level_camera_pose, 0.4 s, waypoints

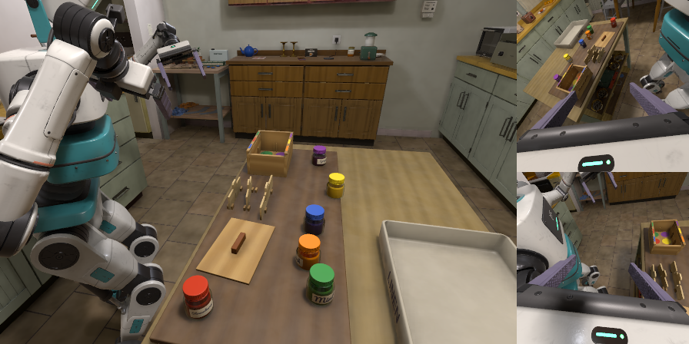R -284 170 655, -13 62 78, 94 31 -9, 128. L -283 206 1128, 38 65 -66, -92 22 -31, 128. Base. Camera 503, -1 48 88, 100 2 0
R429542414487562578594531491128 L429552532538565434408522469128 B500500500

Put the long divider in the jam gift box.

R429542414487561578595531491128 L429551532 B514501618
